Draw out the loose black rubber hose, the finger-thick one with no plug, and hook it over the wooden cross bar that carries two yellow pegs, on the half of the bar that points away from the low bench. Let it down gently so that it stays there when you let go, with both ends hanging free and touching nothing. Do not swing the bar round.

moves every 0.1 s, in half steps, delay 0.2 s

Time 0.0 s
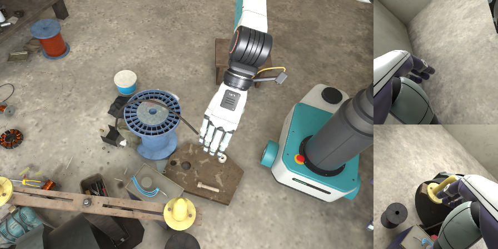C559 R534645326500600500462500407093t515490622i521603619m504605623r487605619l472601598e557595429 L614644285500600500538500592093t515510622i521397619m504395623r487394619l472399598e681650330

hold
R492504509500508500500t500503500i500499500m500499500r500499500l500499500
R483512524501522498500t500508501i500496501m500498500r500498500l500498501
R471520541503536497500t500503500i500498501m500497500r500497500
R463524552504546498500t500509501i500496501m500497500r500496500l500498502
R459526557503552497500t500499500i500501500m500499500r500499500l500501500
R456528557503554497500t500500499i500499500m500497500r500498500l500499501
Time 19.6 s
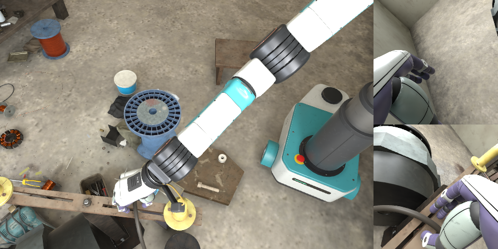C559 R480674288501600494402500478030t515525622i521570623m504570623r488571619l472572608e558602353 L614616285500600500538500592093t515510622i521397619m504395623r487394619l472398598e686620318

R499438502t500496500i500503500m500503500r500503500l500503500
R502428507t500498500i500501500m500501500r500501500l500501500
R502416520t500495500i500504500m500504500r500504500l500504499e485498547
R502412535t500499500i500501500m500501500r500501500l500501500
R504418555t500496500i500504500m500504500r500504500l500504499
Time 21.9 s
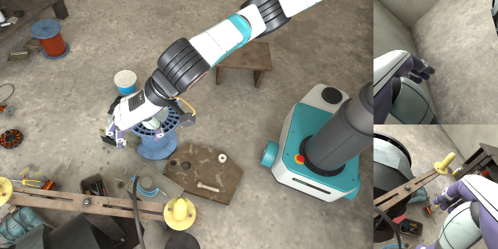C559 R482636315501600494402500478069t515505622i521590623m504590623r487590619l472591604e555602388 L614616285500600500538500592093t515510622i521397619m504395623r487394619l472398598e686620318

done
